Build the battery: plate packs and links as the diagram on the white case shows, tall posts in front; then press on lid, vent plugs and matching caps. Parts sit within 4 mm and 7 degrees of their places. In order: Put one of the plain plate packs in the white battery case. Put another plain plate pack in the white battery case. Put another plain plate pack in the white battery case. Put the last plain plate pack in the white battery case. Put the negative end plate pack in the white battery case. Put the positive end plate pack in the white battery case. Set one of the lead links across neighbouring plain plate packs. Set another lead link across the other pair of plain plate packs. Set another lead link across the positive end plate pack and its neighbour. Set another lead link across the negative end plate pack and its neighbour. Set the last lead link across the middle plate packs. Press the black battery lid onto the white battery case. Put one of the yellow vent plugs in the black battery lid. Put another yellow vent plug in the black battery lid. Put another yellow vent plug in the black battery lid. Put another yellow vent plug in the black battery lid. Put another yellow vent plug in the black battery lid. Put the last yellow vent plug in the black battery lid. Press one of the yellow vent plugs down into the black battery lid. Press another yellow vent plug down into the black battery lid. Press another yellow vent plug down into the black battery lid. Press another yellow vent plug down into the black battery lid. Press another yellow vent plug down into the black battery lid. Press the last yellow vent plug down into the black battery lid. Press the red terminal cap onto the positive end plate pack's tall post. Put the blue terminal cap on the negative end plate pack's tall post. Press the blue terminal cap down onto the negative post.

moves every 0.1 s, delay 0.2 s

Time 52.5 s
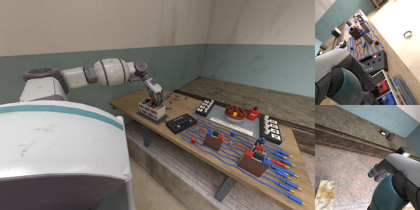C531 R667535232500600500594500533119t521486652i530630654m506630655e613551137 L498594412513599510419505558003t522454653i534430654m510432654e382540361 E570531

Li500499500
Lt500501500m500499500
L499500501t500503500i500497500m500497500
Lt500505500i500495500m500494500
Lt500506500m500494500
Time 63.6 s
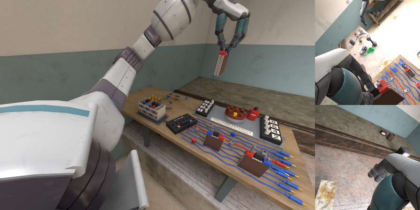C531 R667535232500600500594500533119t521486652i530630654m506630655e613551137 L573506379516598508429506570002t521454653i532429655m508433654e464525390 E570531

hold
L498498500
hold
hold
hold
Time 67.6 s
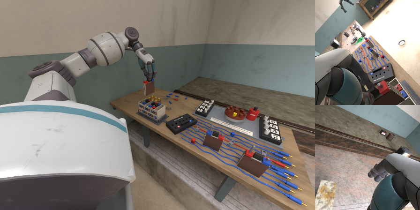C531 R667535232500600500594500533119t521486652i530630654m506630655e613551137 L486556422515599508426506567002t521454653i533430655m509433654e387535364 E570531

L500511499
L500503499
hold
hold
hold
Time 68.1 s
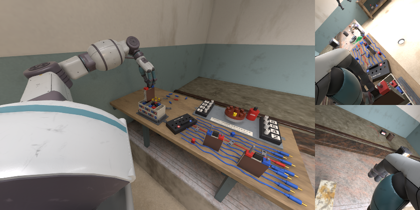C531 R667535232500600500594500533119t521486652i530630654m506630655e613551137 L486563422515599508426506567002t521454653i533430655m509433654e386536363 E570531

hold
hold
L501497499
hold
hold
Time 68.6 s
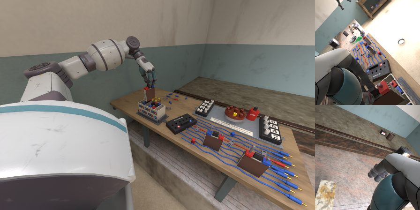C531 R667535232500600500594500533119t521486652i530630654m506630655e613551137 L487563422515599508426506567002t521454653i533430655m509433654e386536363 E570531

hold
hold
Le499496499
Le499488498
Le498482496
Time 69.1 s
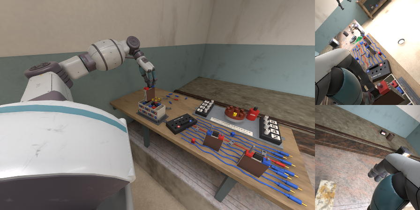C531 R667535232500600500594500533119t521486652i530630654m506630655e613552137 L487563422515599508426506567002t521454653i533430655m509433654e386536363 E570531

Le498484496
Le499484497
Le500484497
hold
hold
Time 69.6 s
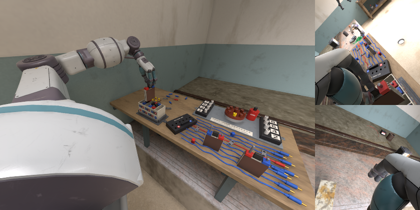C531 R667535232500600500594500533119t521486652i530630654m506630655e613551137 L487563422515599508426506567002t521454653i533430655m509433654e385527362 E570531

hold
hold
L499501499500498500500
L498506498500496500500
L498511498500496500500
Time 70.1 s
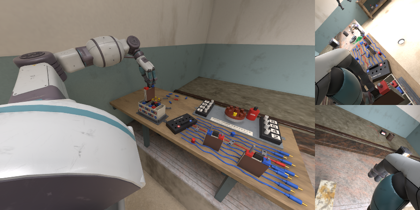C531 R667535232500600500594500533119t521486652i530630654m506630655e613551137 L487563422515599508426506567002t521454653i533430655m509433654e385526361 E570531

L498513498
L499513499500499500500
L500513499
L500511500
L500508500
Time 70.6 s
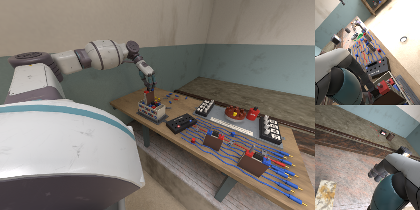C531 R667535232500600500594500533119t521486652i530630654m506630655e613551137 L486571421514599509423506564002t521454653i533430655m509433654e383526359 E570531

L500504499t504475490
L500500499
hold
hold
L500505500499500501500
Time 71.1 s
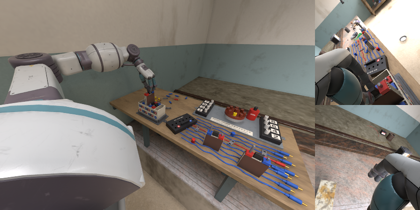C531 R667535232500600500594500533119t521486652i530630654m506630655e613551137 L486573421514599509423506564002t521454653i533430655m509433654e383526359 E570531

L501513500
L501522500499500501500
L501527500
L500528500500500501500
L500526500
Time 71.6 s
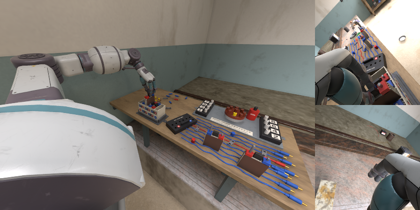C531 R667535232500600500594500533119t521486652i530630654m506630655e613551137 L486582422513599507423506564002t521454653i533430655m509433654e383527360 E570531

L500521500
L500516499
L500509499
L500505499
hold
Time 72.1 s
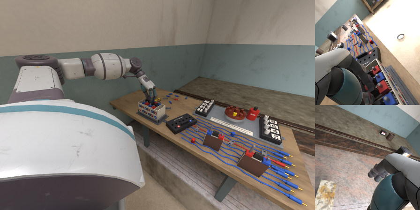C531 R667535232500600500594500533119t521486652i530630654m506630655e613551137 L486593422513599507423505564002t521454653i533430655m509433654e384528361 E570531

hold
hold
L500500500t502487496i499508497m499506497
Lt499500500i500501500m500501500
Lt500501500i500499500m500499500
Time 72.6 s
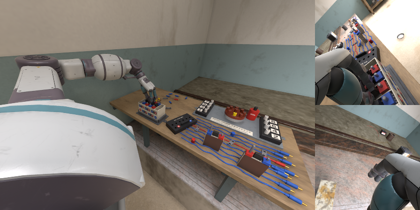C531 R667535232500600500594500533119t521486652i530630654m506630655e613551137 L487594422513599508423505564003t521455653i533430655m509433654e384528361 E570531

hold
Lt500500499i500499500m500499500
Lt500501500i500498500m500499500
Lt500505500i500494500m500495500
Lt500506500i500493499m500492499
Lt500507500i500492500
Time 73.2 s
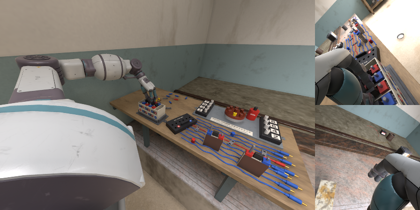C531 R667535232500600500594500533119t521486652i530630654m506630655e613551137 L487594422513599508423505564006t521456653i533429654m509430654e384528361 E570531

Lt500508501i501491501m500494500
L500499500t500509502i501491502
L500496500t501500500i501495501m500500501
L500491500t501490497i500501500m500506498
L500486500t502479493i499507498m499511496
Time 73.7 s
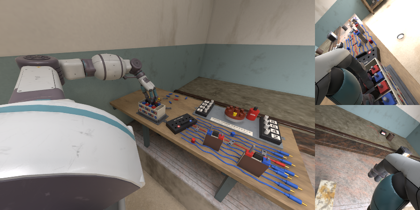C531 R667535232500600500594500533119t521486652i530630654m506630655e613551137 L486593422513599507423505564013t521458652i533426653m509423654e384528361 E570531

L501480499500499500500t502477492i499511497m499511495
L503474497500498500500t502486495i499507498m500506497
L508469493500496500500t499518506i501495503m501492504
L514465487500492500500
L522465480500487500500
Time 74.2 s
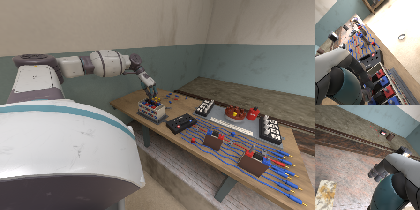C531 R667535232500600500594500533119t521486652i530630654m506630655e613551137 L487584421512599508422505562000t523442648i533429652m508432650e383526360 E570531

L528468474500483499500
L533474470500482499500
L534479469500481499500
L534484469500481499500
L534488470501481499500
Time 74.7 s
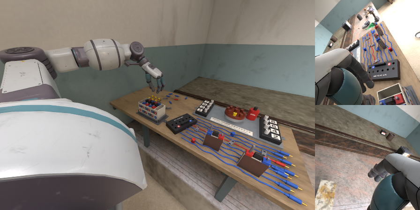C531 R667535232500600500594500533119t521486652i530630654m506630655e613551138 L500568409510599511408504540015t522460653i533425655m509424654e380518355 E570531

L534491470501481499500
L534493469501481499500e507472496
L534494469500481499500
L534496470500481499500
L535498470501480499500
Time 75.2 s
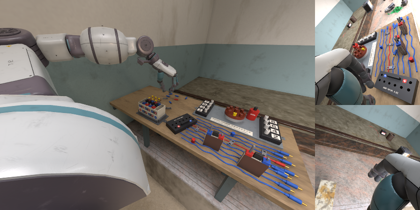C531 R667535232500600500594500533119t521486652i530630654m506630655e613551137 L517562394505599515400504507016t522460653i533425655m509424654e384504353 E570531

L535499469501481499500
L535501469501481498500
L535503470501481499500e538471511
L535505470501481499500
L535506470500481499500e546495528
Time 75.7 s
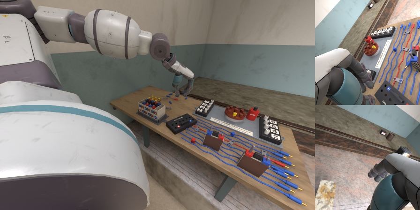C531 R667535232500600500594500533119t521486652i530630654m506630655e613551138 L534561378500599516404505472016t522460653i533425655m509424654e400483355 E570531

L532507472500482499500e546506532
L527508477500485499500
L524508480500487499500e545502521
L522508480501487500500e547497518
L521510480500488500500e549489510
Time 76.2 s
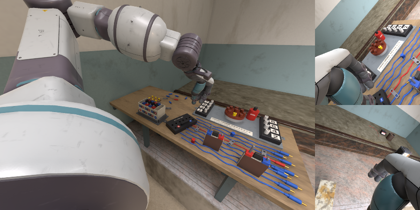C531 R667535232500600500594500533119t521486652i530630654m506630655e613551137 L551565363495599516418505443016t522460653i533425655m509424654e423483367 E570531

L521511482500489500500e550479501
L522512482500489500500
L523517480500487500500
L524522479500487500500
L522526480500488500500
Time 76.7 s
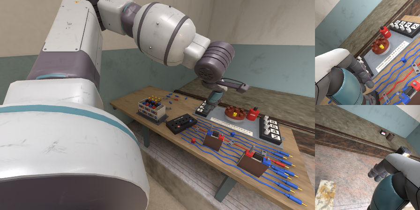C531 R667535232500600500594500533119t521486652i530630654m506630655e613551137 L561570355491598515431505428016t522460653i533425655m509424654e451472368 E570531

L518529484500491500500e554503501
L511528490500494500500e538517510
L505523496500496499500e523516510
L501514499e512507504
L500506499
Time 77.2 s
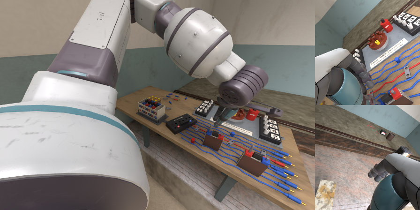C531 R667535232500600500594500533119t521486652i530630654m506630655e613551137 L569584347488598514444505417016t522460653i533425655m509424654e476472368 E570531

L500501499
hold
hold
hold
hold
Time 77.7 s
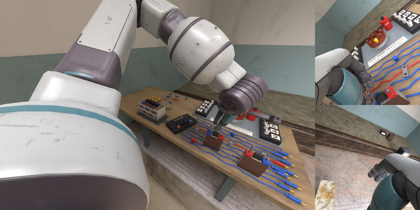C531 R667535232500600500594500533119t521486652i530630654m506630655e613551137 L570586346489598514445506417016t522460653i533425655m509424654e477473368 E570531

L499501501
hold
hold
hold
L500505501499500501500t500502500i500497500m500497500
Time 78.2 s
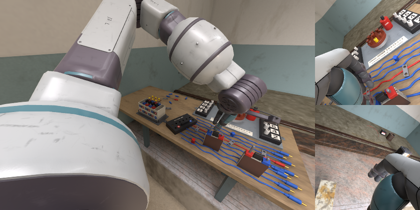C531 R667535232500600500594500533119t521486652i530630654m506630655e613551137 L570587347489598514445506417016t522460653i533425655m509424654e477473368 E570531

L500510501t500504500i500495500m500496500
L501515501m500496500
L501516500
L500516500
L500514500
L500511500
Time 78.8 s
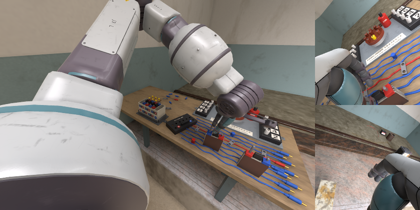C531 R667535232500600500594500533119t521486652i530630654m506630655e613551137 L570593347488598513445504417024t522464653i533420655m509420655e481476370 E570531

L500507500
hold
hold
L500500500
hold
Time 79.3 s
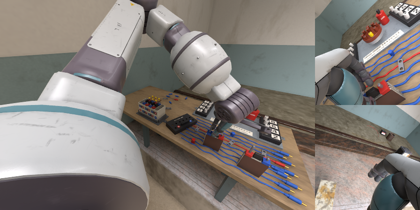C531 R667535232500600500594500533119t521486652i530630654m506630655e613551137 L570597347488598513445505417024t522464653i533420655m509420655e483477370 E570531

Lt500497500i500503500m500502500
Lt500494500i500506500m500505500
Lt500494500m500505500
Lt500495500i500506500m500505500
Lt500495500i500506500m500505500
Lt500495500i500506500m500505500
Lt499500500i500507500m500505500
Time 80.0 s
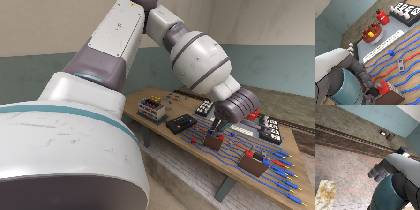C531 R667535232500600500594500533119t521486652i530630654m506630655e613551137 L570597347488598513445505417012t522458653i533427655m509425655e483478370 E570531

Lt500495498i500504499m500502499
L500501500t501483494i499507496m499507496
Lt503472490i497511495m499510494
Lt503470488i497513494m499513493
L500498500t503473489i497515494m499510495
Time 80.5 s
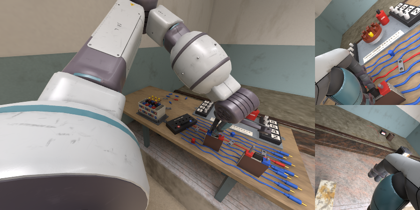C531 R667535232500600500594500533119t521486652i530630654m506630655e613551137 L570597347488598513445505417006t522456653i534431655m509428655e483478370 E570531

L500495500
L500491500
L500488500
L500490499
L500492499
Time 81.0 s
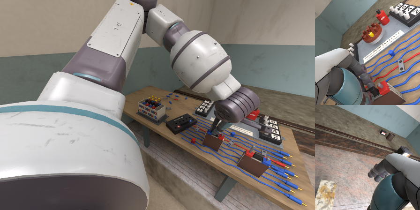C531 R667535232500600500594500533119t521486652i530630654m506630655e613551137 L569595347488598513445504417003t521453653i534430655m509431653e481477370 E570531

hold
hold
L500493500
L499486501500499500500
L496477503500498500500
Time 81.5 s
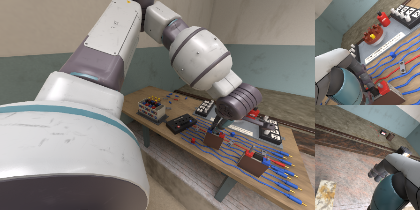C531 R667535232500600500594500533119t521486652i530630654m506630655e613551137 L569593347488598513445504417003t521453653i534430655m509431653e480476369 E570531

L492471506500495500500
L485467511500491500500
L480465517500487500500
L475468522501484500500t504475490i496516494
L471472525501482500500
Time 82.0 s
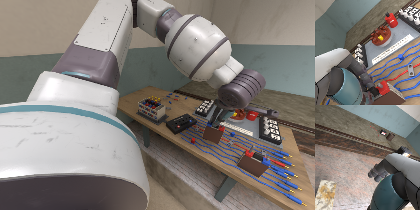C531 R667535232500600500594500533119t521486652i530630654m506630655e613551137 L565581350487598512453504412003t521453653i535430655m509431653e468472369 E570531

L470477526501480500500
L470480526501480500500
L470484525501481500500
L470486525501481501500
L470487526501480501500e480499496
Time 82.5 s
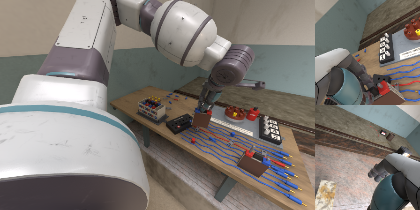C531 R667535232500600500594500533119t521486652i530630654m506630655e613551137 L551569363485599508484505402003t521453653i534430655m509431653e452473369 E570531

L470489526501480501500e481500496
L470490526501480500500e481502497
L470491526502481500500e483499496
L470492526502481501500e488485487
L470493526501480501500e491481483
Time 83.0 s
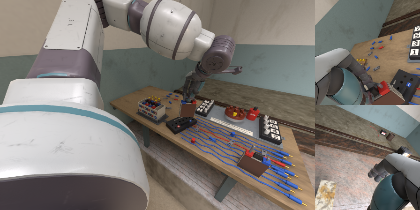C531 R667535232500600500594500533119t521486652i530630654m506630655e613551137 L534564377484599502521506402003t521453653i534430655m509431653e441475368 E570531

L470493526501480501500e490487487
L470494526502481501500
L469495527502481501500
L469496527501480501500e494489489
L470497526501480501500t505475490i497517493e501480483
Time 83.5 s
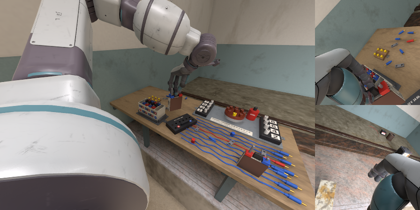C531 R667535232500600500594500533119t521486652i530630654m506630655e613551137 L518562390483598498552507415003t521453653i534430655m509431653e435471363 E570531

L471496525502481501500e501484487
L474497521502484501500e498494494
L478499519501487501500
L484502514501490501500
L489502510501493500500
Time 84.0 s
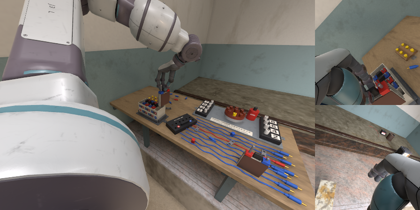C531 R667535232500600500594500533119t521486652i530630654m506630655e613551137 L506561401483598494574508434003t522454653i535430655m509431653e433466359 E570531

L495500504
hold
hold
hold
hold
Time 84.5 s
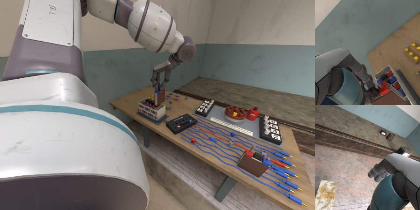C531 R667535232500600500594500533119t521486652i530630654m506630655e613551137 L502562405484598493579509440003t522454653i535430655m509431653e433467359 E570531

hold
hold
L500497499
hold
hold
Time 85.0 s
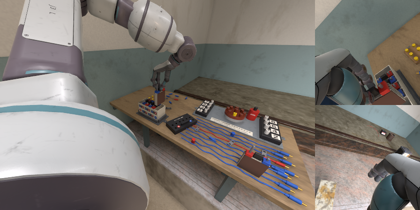C531 R667535232500600500594500533119t521486652i530630654m506630655e613551137 L502562405484598493579509440003t522454653i535430655m509431653e433467359 E570531

L500498499t506475490i495518492m499509496
hold
L500501500500499500500
L500505500
L500510500
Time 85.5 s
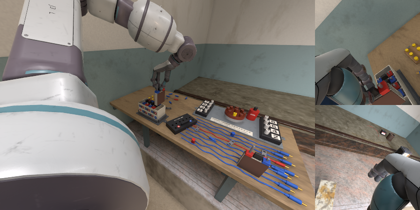C531 R667535232500600500594500533119t521486652i530630654m506630655e613551137 L502562405484598493579509440003t521454653i532430655m508432653e433467359 E570531

L501513500
L501515500
L500514500
L500512500
L500509500
